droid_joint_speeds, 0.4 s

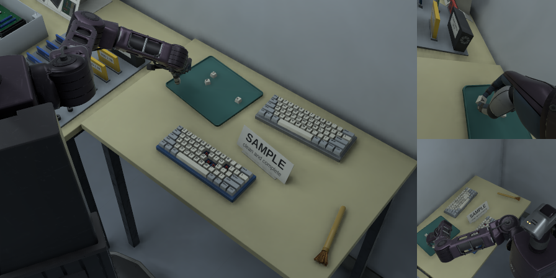R joints 74 9 121 92 -31 -68 -104, 396 -489 53, 0 0 -100, 92 -39 0, 4, tips 13 27 104, 13 51 105, 6 36 56, -8 34 51, -18 33 45. Torso joints 740. Base. Camera -845 -168 1260, 61 -21 -76, -35 -94 -2

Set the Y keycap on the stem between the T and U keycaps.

[0.25, -0.11, 0.30, 0.80, 0.41, 0.59, 0.54, 1.00, 0.000, 0.000, 0.000, 0.000, 0.000, 0.000, 0.000, 0.003, -0.003, 0.000, 0.002, -0.005, -0.001, 0.003, -0.005, -0.002, 0.000, 0.000, 0.000]
